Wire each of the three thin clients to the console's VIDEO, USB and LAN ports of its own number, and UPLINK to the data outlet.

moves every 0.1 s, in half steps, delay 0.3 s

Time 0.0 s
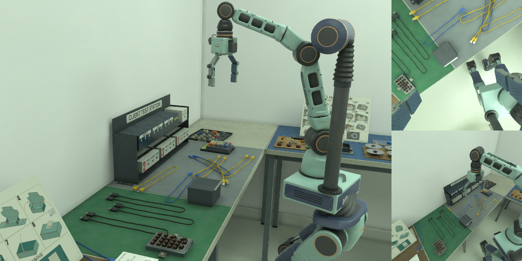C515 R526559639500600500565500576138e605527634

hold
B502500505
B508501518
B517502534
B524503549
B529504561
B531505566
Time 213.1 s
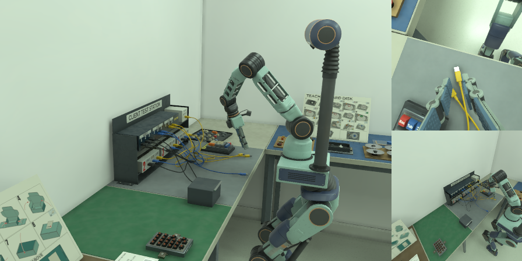C515 R570664768537593507519500402023e563546694

hold
hold
R497500501
hold
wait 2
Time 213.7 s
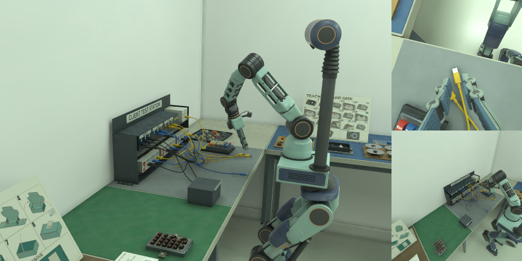C515 R571665768537593507517500402023e562547695

R502510501
R502522501
R502532501
R504534502
R502532501
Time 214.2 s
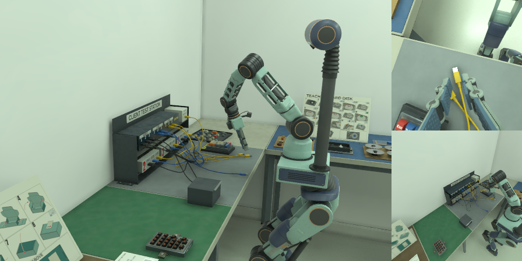C515 R570666768537593507517500402023e562547695

R502526501
R500518500
R500516500
hold
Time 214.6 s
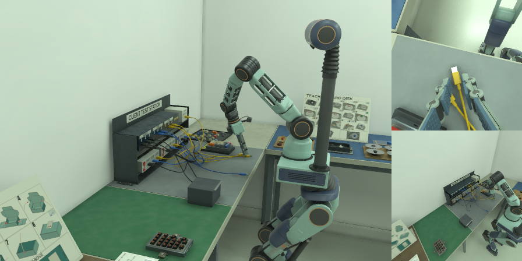C515 R571673768537593507517500402023e558551697

R500504500500498500477
hold
hold
hold
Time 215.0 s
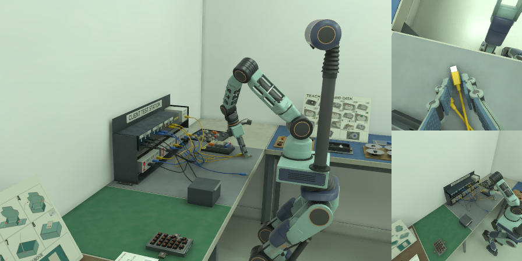C515 R571675768537593507517500402023e557552698

hold
hold
hold
hold
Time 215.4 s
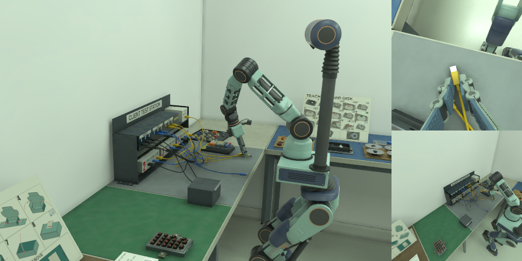C515 R571676768537593507518501402013e557552698

R499488497
R497470496499498502500
R491452500499490502500
R486442502500480500500
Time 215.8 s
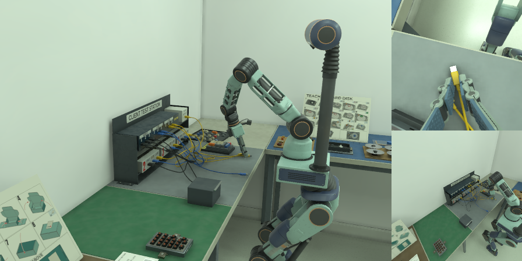C515 R571676768537593507518501402013e557552698

R473432504501464498500
R461426505501450498500
R453428505501442498500
R447438506498438499500
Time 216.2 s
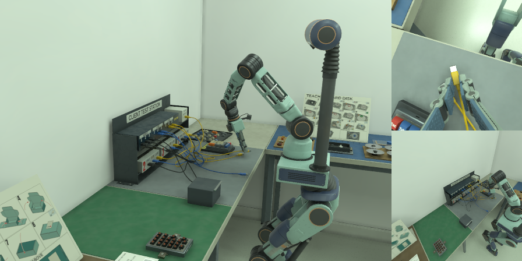C515 R569667768536593510526500403013e562547695

R443446506498438499500
R440454507500438500500
R438458506502438501500
R440464507500438500500
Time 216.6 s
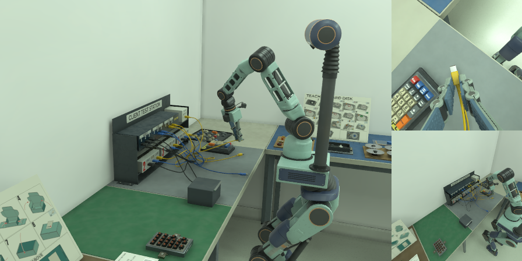C515 R558650769528593525567500426013e577536688

R438468506500438500500
R435470507500438500500
R434472506499438502500
R435476507499438502500
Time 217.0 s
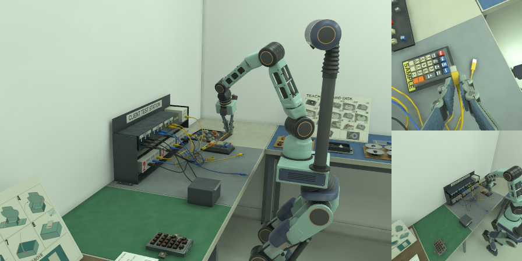C515 R546642770516593534591500459013e584533688

R435478507501438503500
R434480506502438501500
R431482507500436500500
R427482507499436502500
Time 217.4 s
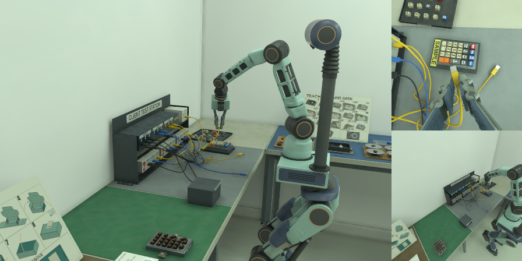C515 R532636772499593538600500504013e589530691

R426484509499438502500
R423488510501436503500
R418494511501436503500
R415496512499438502500
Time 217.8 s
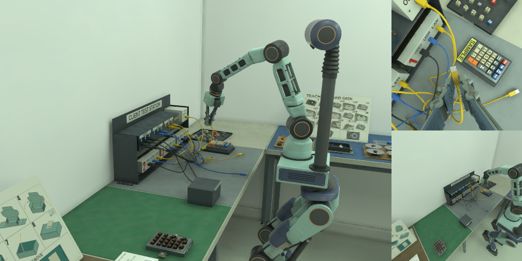C515 R515631774480592532584500554013e589531698

R417502513500446500500
R425508515501454503500
R442510513501470503500
R463508510501484503500
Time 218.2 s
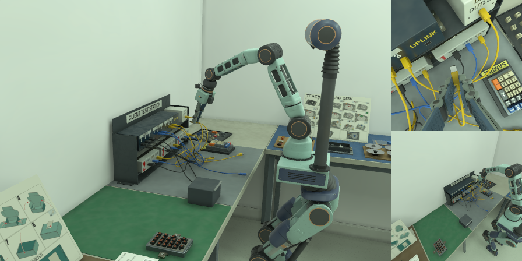C515 R500630776468593521555500583013e583535706

R480506503
R495502502
hold
hold
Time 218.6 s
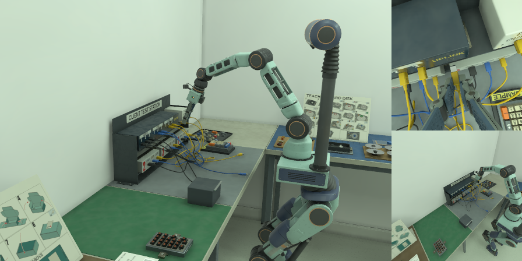C515 R487632778464592513534500594013e576541714

hold
hold
R497500501
R495500502499498497500
R492500503
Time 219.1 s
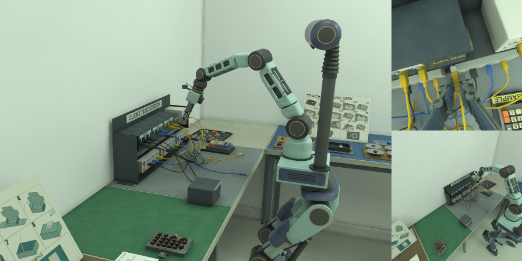C515 R486632779463592513533500594013e575541714

R489500503
R489500503
R491500504
R491500504
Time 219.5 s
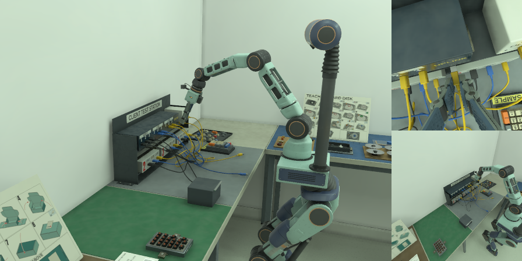C515 R485632779464593512533500595013e574542715

R491500504
R488500505
R487500504
R487500504
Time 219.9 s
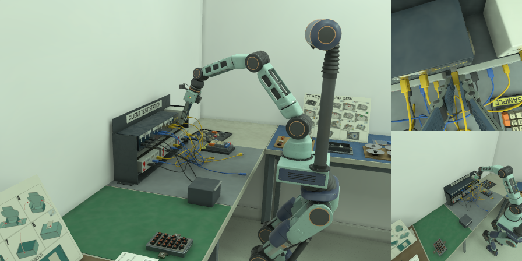C515 R483632780464593512533500595013e572544716

R484500505
R480498508
R478498507
R478498509
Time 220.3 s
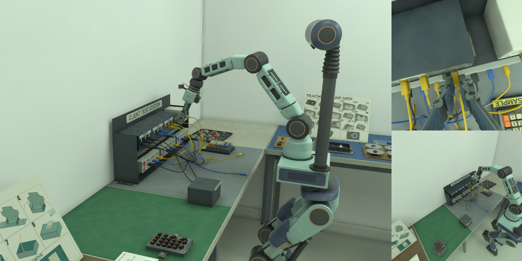C515 R482632780465593512533500595013e571545716

R478498509
R476498508
hold
hold
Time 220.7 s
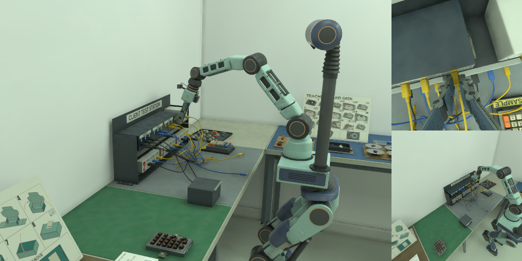C515 R481632780466594511533500595013e570546717

R491500504
R504502500
R505502498
R505500498501500503500
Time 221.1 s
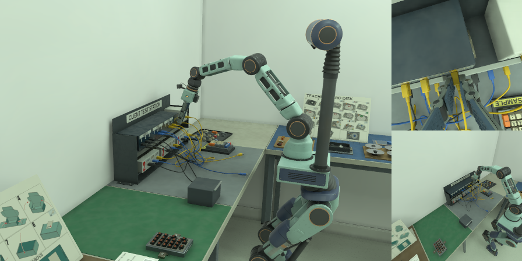C515 R481632780467594511533500594013e569547718

hold
hold
R500498500
hold
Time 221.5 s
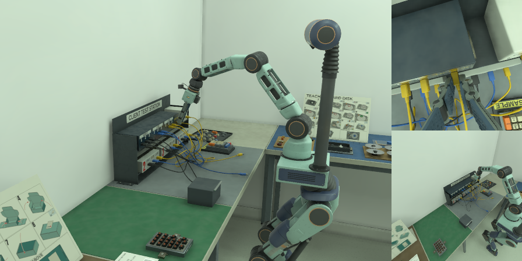C515 R481632780464592513533500594013e571545716

hold
hold
R503500499500500500510
hold
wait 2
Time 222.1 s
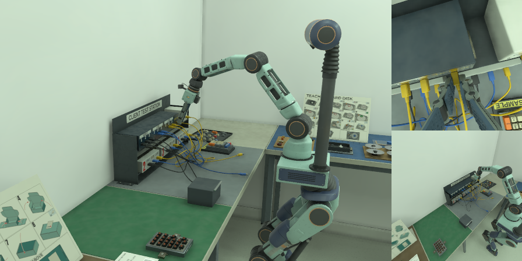C515 R481632780464592513533500594013e571545716

R500500500
R508490497
R516478495
R532468490500506500500
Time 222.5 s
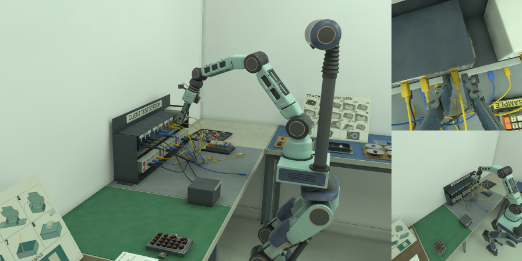C515 R481632780464592513533500594023e572545716

R543464486500514500500
R565468484500530500500
R583476484500546500500
R590492483498558499500
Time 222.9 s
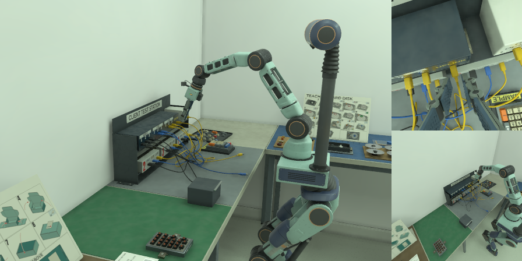C515 R486627779464592514536500593023e575541714

R589508485499562497500
R584522490499564497500
R581528492499564497500
R574532496499564497500
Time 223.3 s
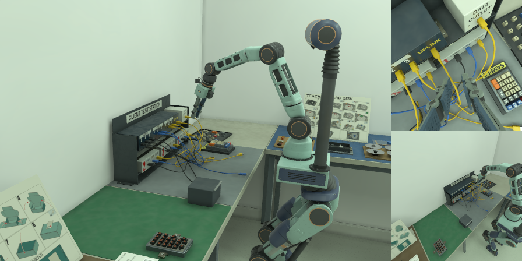C515 R504623775470592525566501575023e586533704

R571536494501566498500
R566538494501566498500
R565540496499564497500
R564544497499564497500
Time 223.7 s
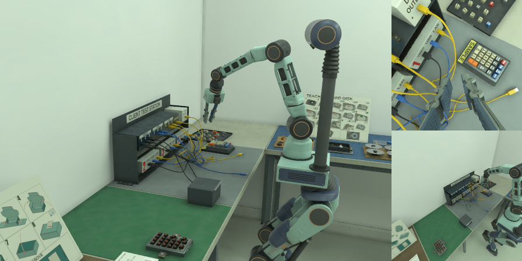C515 R521629774486592535593501536023e592530696

R565548496498566499500e460516482
R564550495500566500500e455520483
R564552495501564498500
R564554497501564498500
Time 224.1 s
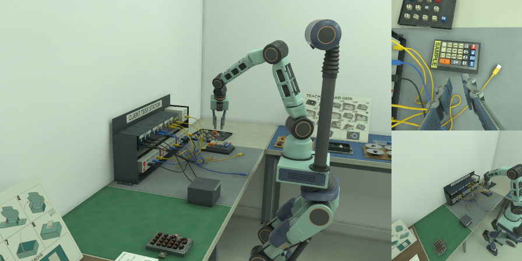C515 R535638772504593537599500489023e588531693

R567560496500564500500
R567566496500560500500
R567568496500556500500
R551558497500542500500
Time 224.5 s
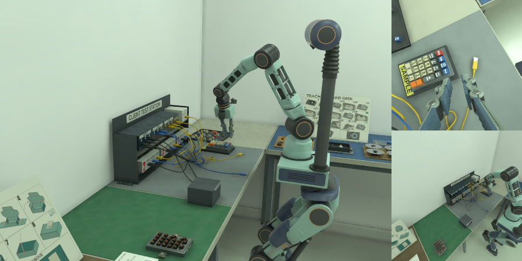C515 R549650772521593531583500444023e578535690

R530540498500524500500
R513520497
R504506500500502500500
hold
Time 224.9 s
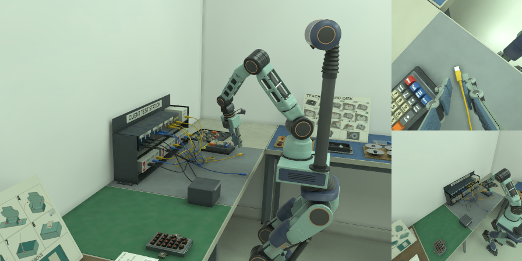C515 R561663771531593522557500418023e568542693

hold
R497510501500498500500
R496522503500496500500
R498532504500496500500
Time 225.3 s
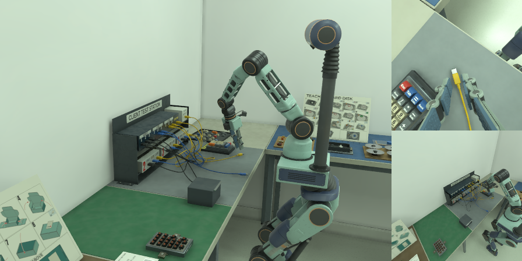C515 R563665771531593521555500417023e566543694

R499534502500496500500
R499530502499496502500
R500524500
R500520500
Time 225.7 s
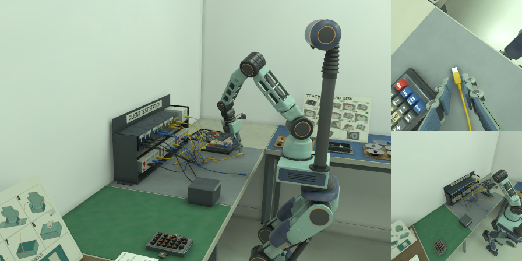C515 R562670771531593522557500418023e564545695

R500516500
R500510500
R501504498500500500477
hold
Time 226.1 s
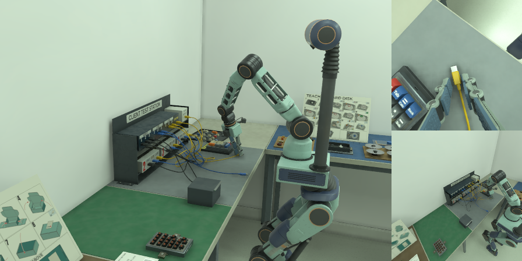C515 R562675772530593522558500419023e561548697

hold
hold
hold
hold
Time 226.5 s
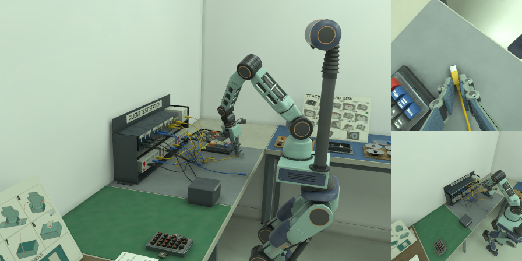C515 R562676772530593522558501419014e561548697

hold
hold
R499486497
R497468496498496499500
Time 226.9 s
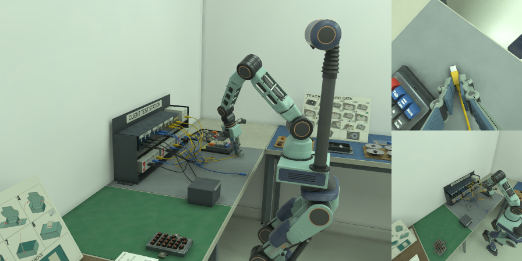C515 R562676772530593522559501419013e561548697

R489444494500488500500
R480424490500476500500
R464410479501460498500
R449408472501448498500
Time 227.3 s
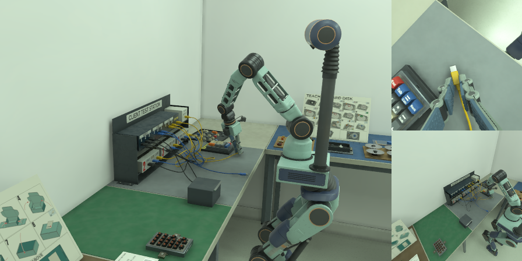C515 R561671771529593522560500420013e563547696

R438416468501440498500
R433428465500438500500
R426438464500436500500
R424446463500436500500
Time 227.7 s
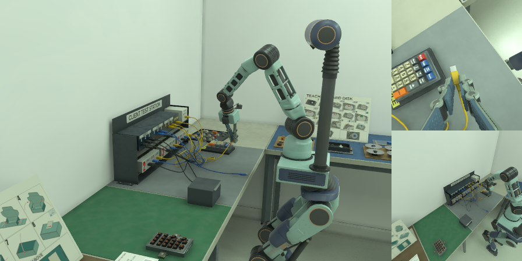C515 R553652766521593531582500443013e578536688

R424454463498438499500
R424460465498438499500
R421466466500438500500
R420470468499438502500
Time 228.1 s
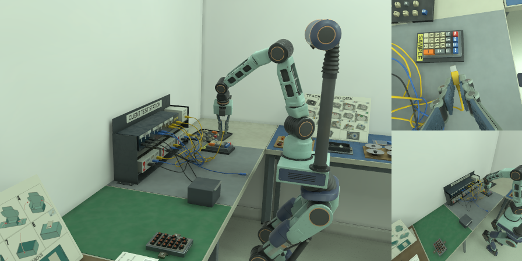C515 R537639758505593537599500487013e593529686

R416472466499438502500
R414476467499438502500
R408482468499436502500
R404486473500436500500
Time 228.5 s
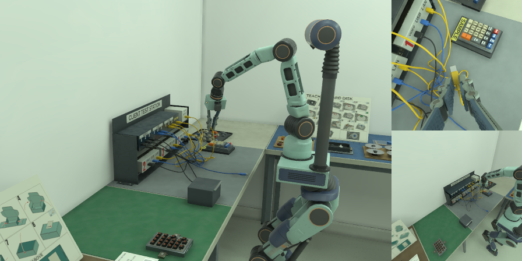C515 R520632751488593535594499533013e597528688

R397494476500438500500
R391500480499438502500
R392510491499444502500
R401516500499454502500
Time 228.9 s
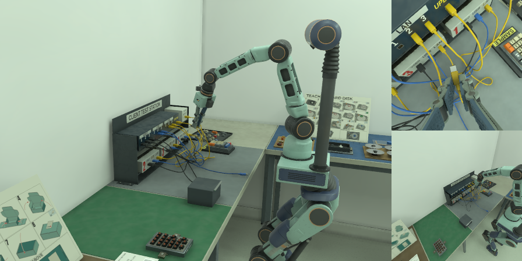C515 R499628744474593526569499572013e592529689

R427520507499470502500
R458514507499486502500
R482508504501496503500
R495502502501498503500
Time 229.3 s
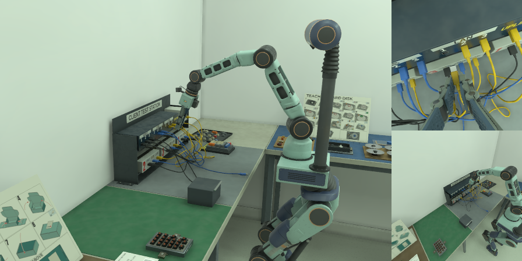C515 R477630743466593514538500593013e577536695

hold
hold
hold
hold
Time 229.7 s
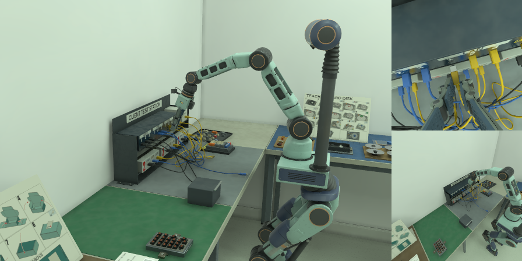C515 R473632744464593513533500594013e573539697

R497500501
R493500501
R490500502
R489500503
R488500505
R488500505
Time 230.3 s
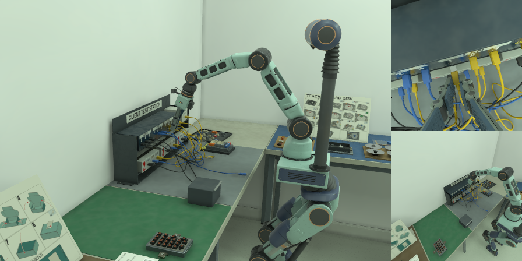C515 R473632744465593513533500594013e573539697

R489498503
R488500505
R486500506
R484500505
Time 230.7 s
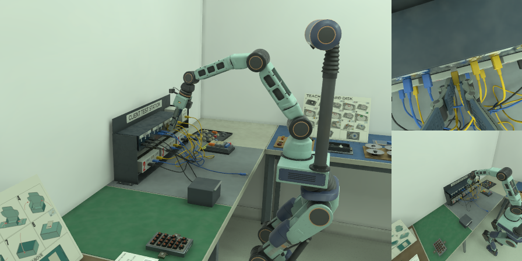C515 R471632745465593512533500594013e571541698

R483500507
R480500508
R476498508
R475498509
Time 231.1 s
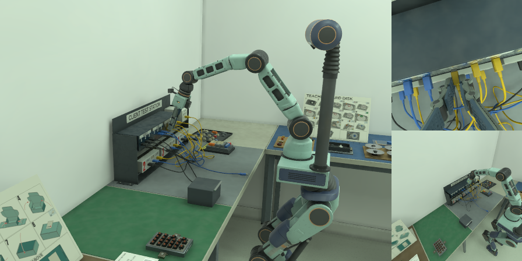C515 R469632745466593512533500594013e569542699

R476498508
R478498509
hold
hold
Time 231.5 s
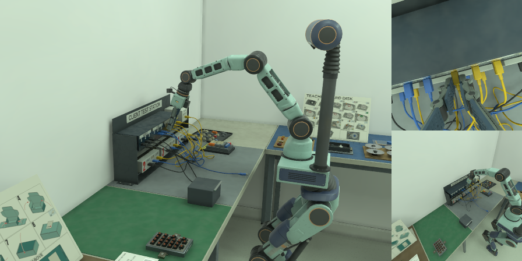C515 R468632745467594512533500594013e567543699

R491500504
R503502499
R505502498
hold
hold
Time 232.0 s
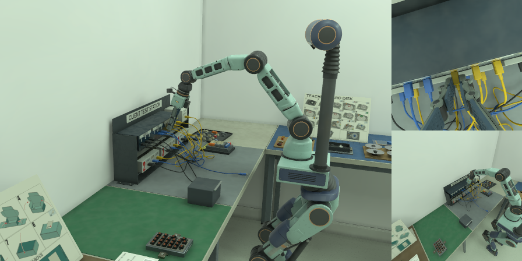C515 R468632745466593512533500594013e568543699

R504500500500500500510
R504500500500500500509
R503500499
hold
